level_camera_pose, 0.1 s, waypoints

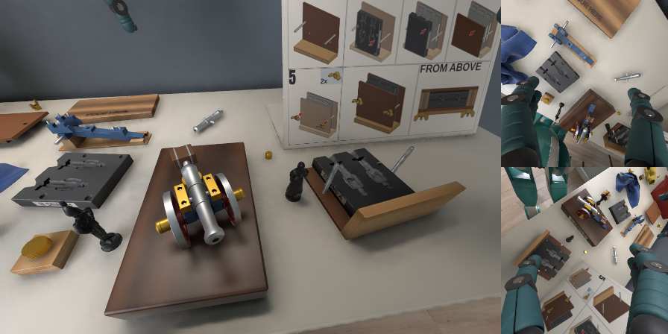R 128 -26 200, -53 83 -15, -77 -40 50, 126, tips 0 -75 145, 12 74 147, -12 74 147. L -233 33 280, 0 100 0, 71 0 70, 126, tips 0 75 145, 12 -74 147, -12 -74 147. Base. Head 20 45. Camera 225, 0 71 71, 100 0 0
R532494300447583485423460550126t500500500i500500500m500500500 L442508320500600500571500570126t500500500i500500500m500500500 B500500500 E500500

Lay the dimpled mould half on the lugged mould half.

R524474307420560494465462586126 L433526306501600499532500595126 E499499
